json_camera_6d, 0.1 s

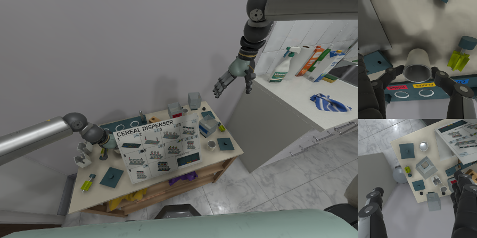R 242 -125 540, 0 67 74, -100 4 -4, 126, tips 0 -75 145, 23 74 147, 0 74 147, -23 74 147. L -370 165 716, -1 45 89, -100 5 -4, 44, tips 0 32 145, 23 -96 135, 0 -30 147, -23 -96 135. Base. Head -3 48. Camera 709, 0 -67 -75
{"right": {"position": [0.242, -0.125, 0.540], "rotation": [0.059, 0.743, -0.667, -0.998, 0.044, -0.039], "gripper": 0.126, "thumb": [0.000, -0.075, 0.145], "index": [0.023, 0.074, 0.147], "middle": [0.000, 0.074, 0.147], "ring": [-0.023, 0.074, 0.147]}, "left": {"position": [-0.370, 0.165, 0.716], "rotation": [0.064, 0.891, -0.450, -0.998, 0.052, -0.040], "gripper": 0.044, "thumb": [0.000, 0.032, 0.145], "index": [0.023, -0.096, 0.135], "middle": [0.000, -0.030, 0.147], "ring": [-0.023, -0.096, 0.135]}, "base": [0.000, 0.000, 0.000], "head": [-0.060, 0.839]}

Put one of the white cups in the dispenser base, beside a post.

{"right": {"position": [0.243, -0.125, 0.540], "rotation": [0.059, 0.743, -0.667, -0.998, 0.043, -0.040], "gripper": 0.126, "thumb": [0.000, -0.075, 0.145], "index": [0.023, 0.074, 0.147], "middle": [0.000, 0.074, 0.147], "ring": [-0.023, 0.074, 0.147]}, "left": {"position": [-0.402, 0.136, 0.727], "rotation": [0.204, 0.870, -0.449, -0.978, 0.158, -0.137], "gripper": 0.030, "thumb": [0.000, 0.020, 0.142], "index": [0.023, -0.090, 0.139], "middle": [0.000, -0.011, 0.142], "ring": [-0.023, -0.089, 0.139]}, "base": [0.000, 0.000, 0.000], "head": [-0.060, 0.837]}
